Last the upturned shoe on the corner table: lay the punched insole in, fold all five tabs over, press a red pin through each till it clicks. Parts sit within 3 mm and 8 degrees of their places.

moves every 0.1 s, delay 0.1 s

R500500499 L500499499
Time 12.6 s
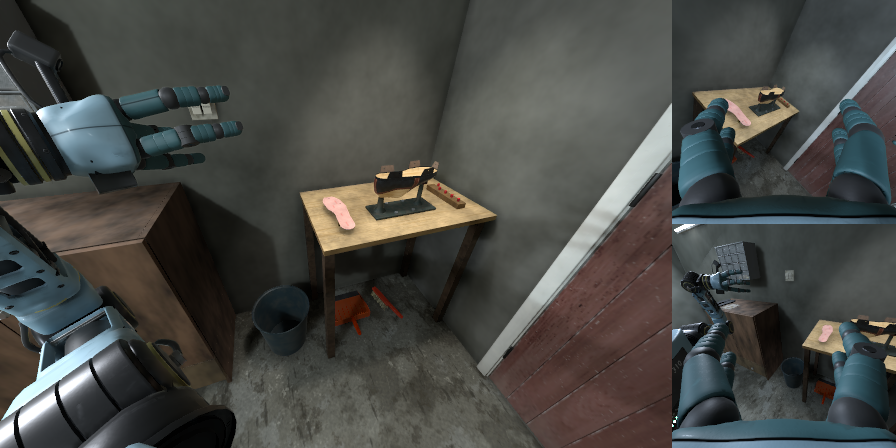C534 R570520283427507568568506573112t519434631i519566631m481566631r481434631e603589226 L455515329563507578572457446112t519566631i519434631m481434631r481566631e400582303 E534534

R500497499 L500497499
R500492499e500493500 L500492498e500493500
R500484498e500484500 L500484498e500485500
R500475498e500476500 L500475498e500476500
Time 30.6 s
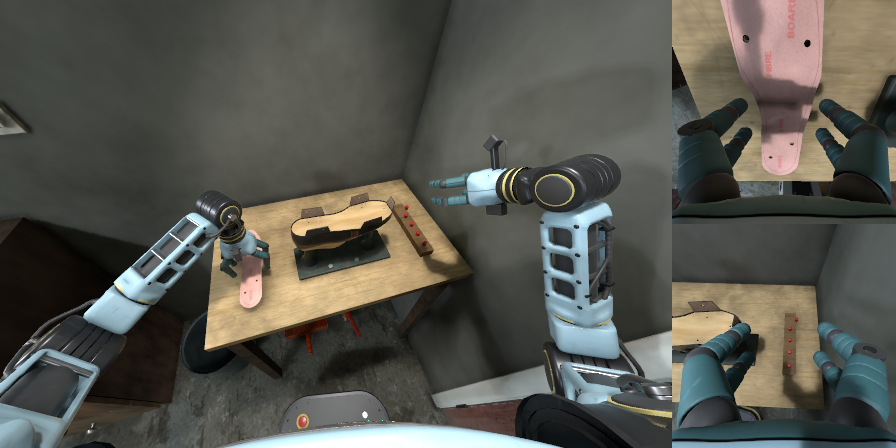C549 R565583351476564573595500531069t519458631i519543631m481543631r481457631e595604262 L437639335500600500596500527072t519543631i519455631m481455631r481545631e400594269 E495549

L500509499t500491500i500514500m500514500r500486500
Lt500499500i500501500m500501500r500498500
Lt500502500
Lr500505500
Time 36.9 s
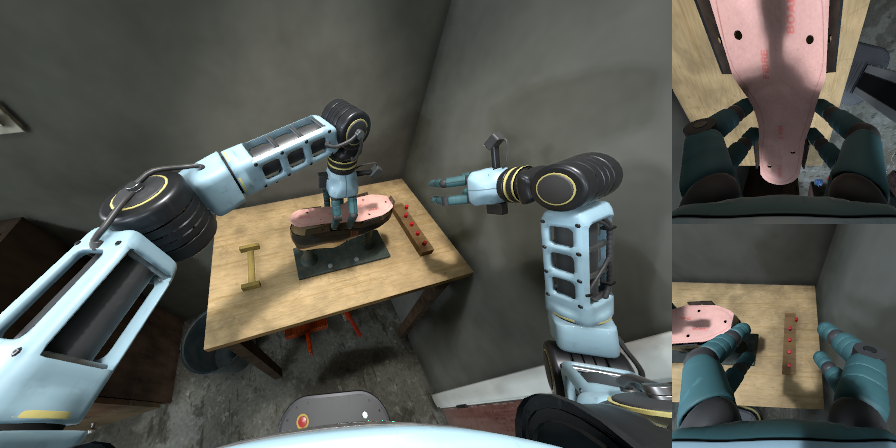C549 R565582351476564573595500531069t519458631i519543631m481543631r481457631e595604262 L499600348494600499526500403060t519538631i519462631m481464631r481534631e443552300 E495549

L499507499
L499504498500500501500
hold
hold
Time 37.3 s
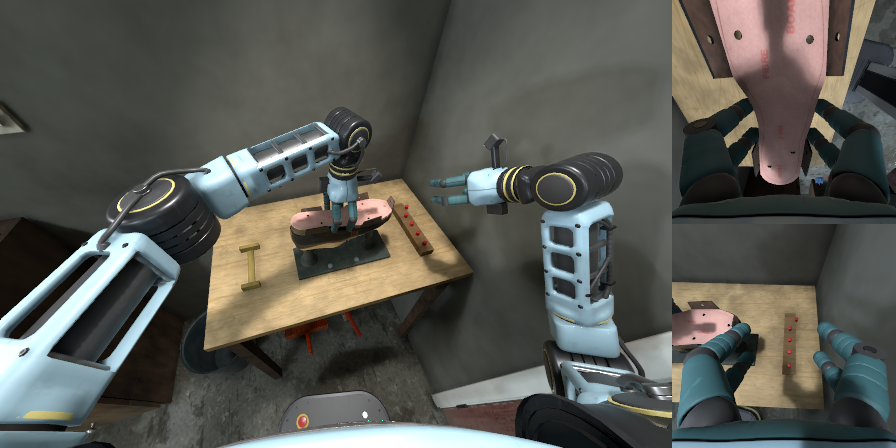C549 R565582351476564573595500531069t519458631i519543631m481543631r481457631e595604262 L499602348493600499525501403060t519538631i519462631m481464631r481534631e444553299 E495549

hold
L499499499t500497500i500505500r500498500
Lt500499500i500502500m500501500r500499500
L499498499t500501500i500499500m500499500r500501500
L499496499t500503500i500497500m500497500r500503500
L498490498502499496500t500505500i500495500m500495500r500506500
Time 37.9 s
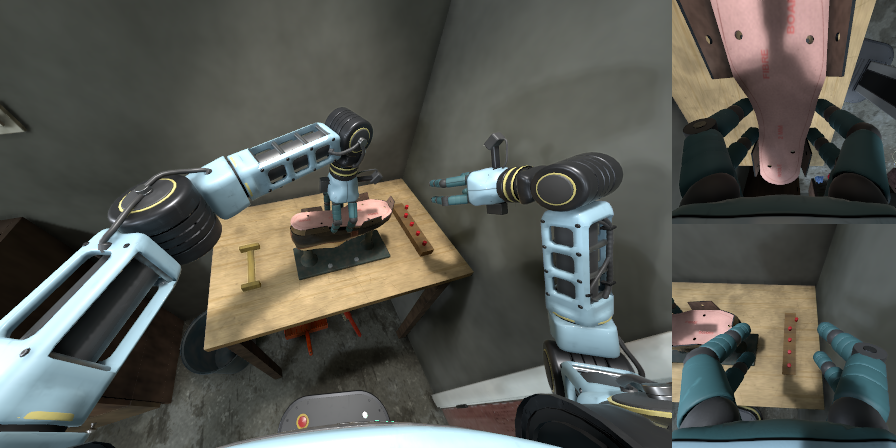C549 R565582351476564573595500531069t519458631i519543631m481543631r481457631e595604262 L499602348492600499525501403062t519539631i519461631m481464631r481534631e445553299 E495549

L498485498503498491500t500517500i500483500m500482500r500520500
L496480498505497486500t500526500i500475500m500472500r500530500
L494478497506496481500t500521499
L492480495508496478500t500511499
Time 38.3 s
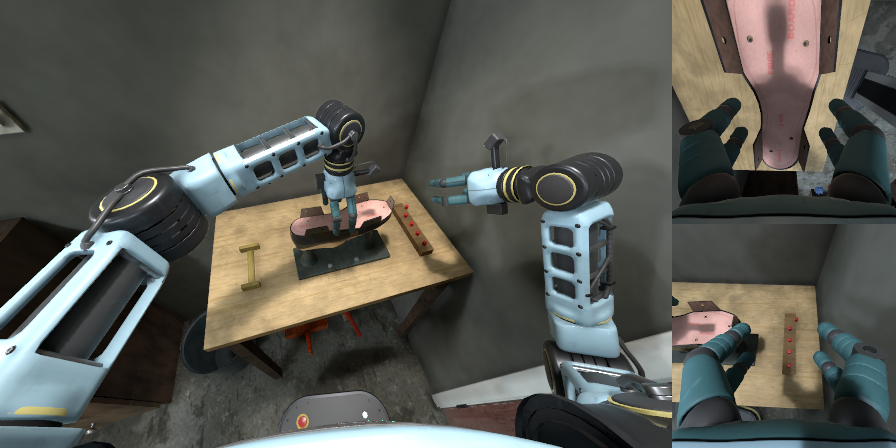C549 R565582351476564573595500531069t519458631i519543631m481543631r481457631e595604262 L499598348501600502527502404102t519560632i519442632m481444632r481556633e440553300 E495549

L490483494508496476500
L489487493509495476500
L488490492508495476500
L487493491508495476500
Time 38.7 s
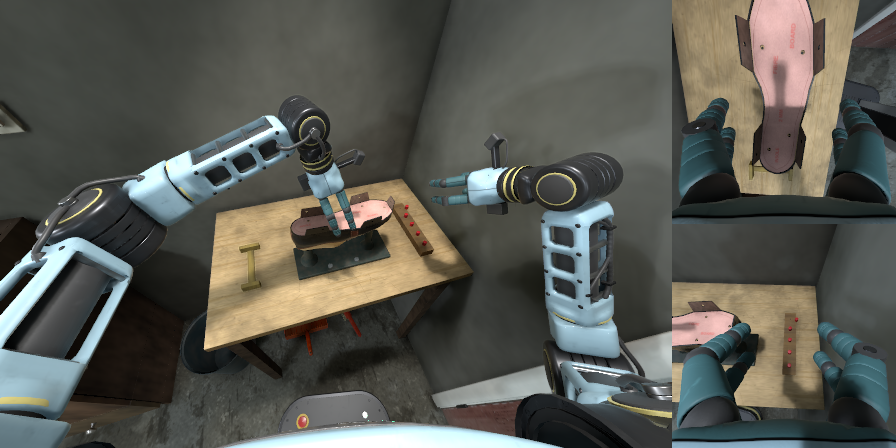C549 R565582351476564573595500531069t519458631i519543631m481543631r481457631e595604262 L497593347525596512532503405112t519566631i519434631m481434631r481566631e424556298 E495549

L487494491508495475500
L487494491509495475500
L487494491509495476500
L487495491508496478500
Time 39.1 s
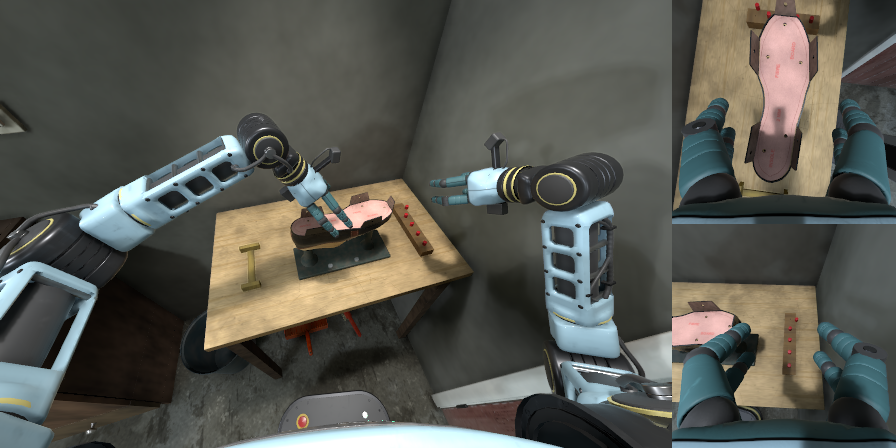C549 R565582351476564573595500531069t519458631i519543631m481543631r481457631e595604262 L494591345548585522538503408112t519566631i519434631m481434631r481566631e408563292 E495549

L489496492507496480500
L492497494505497484500
L494498496504498489500
L496499497502499493500
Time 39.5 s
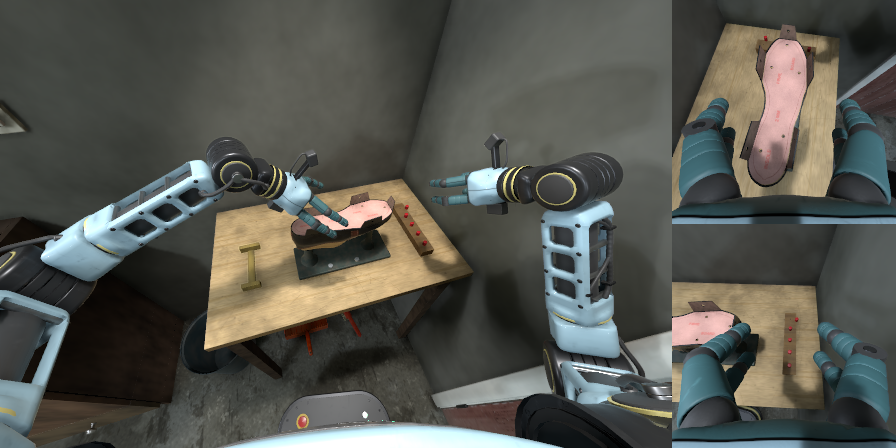C549 R565582351476564573595500531069t519458631i519543631m481543631r481457631e595604263 L492590343563571530543501409112t519566631i519434631m481434631r481566631e397569283 E495549

L498500498
hold
hold
hold
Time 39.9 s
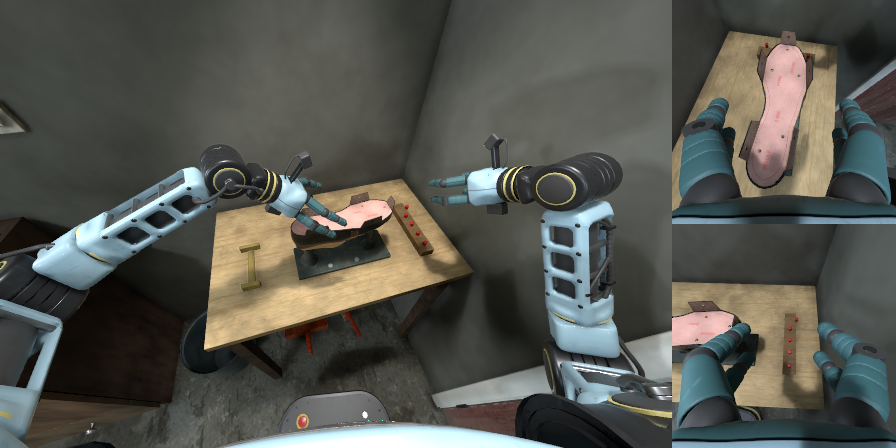C549 R565582351476564573595500531069t519458631i519543631m481543631r481457631e595604263 L491590343566568532543500410112t519566631i519434631m481434631r481566631e395571281 E495549

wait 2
R490502502500498500500t500511500i500489500m500489500r500511500 L500512497
R480504506500497500500 L501523493
R469507510500495500500t500511500i500489500m500489500r500511500 L502526487
R463508512500494500500t500512500i500488500m500488500r500512500 L503520481
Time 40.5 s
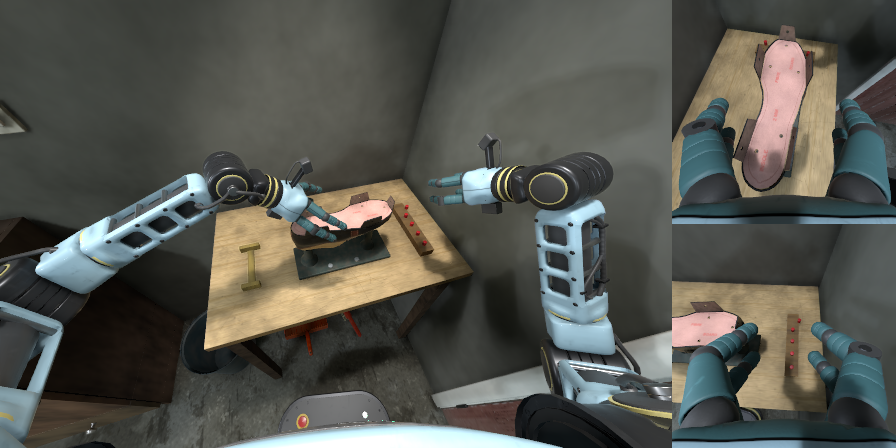C549 R562583352474564572594500533052t519467631i519535632m481535632r481465632e594604263 L491593342566568532543500410112t519566631i519434631m481434631r481566631e395572280 E495549

R459509513500494500500t500512500i500488500m500488500r500512500 L504514479
R458509514500494500500t500513499i500487499m500487499r500513499 L504511480
R457510514501493500500t500506499i500493499m500494499r500506499 L503509486
R458510514501493500500t500504500i500494500m500494500r500506500 L502507491
